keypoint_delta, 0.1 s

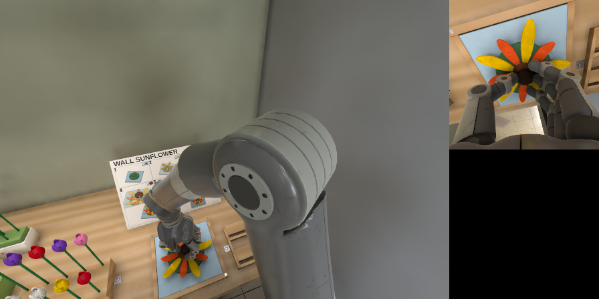R -148 688 331, 6 100 1, 100 -6 6, 28, tips 0 -24 175, 30 16 177, 0 27 179, -30 16 176. Base. Camera 751, 0 60 80, 100 0 0

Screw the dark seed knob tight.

R501501504517499510482501477t500509497i500501500m500487497r500500500
